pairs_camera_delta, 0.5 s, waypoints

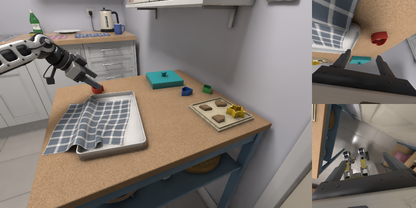R 323 35 126, 0 85 52, 88 24 -40, 110. L -248 -97 632, 51 38 77, -46 -63 62, 76. Base. Head 28 31. Camera 327, 0 -85 -52

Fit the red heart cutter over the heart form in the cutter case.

R: position x=+0 y=+0 z=+0 | L: position x=-49 y=+1 z=+29 rotation rx=-7.6 ry=-6.0 rz=-15.2 | base forward=+0 left=+0 turn_left=+0.0
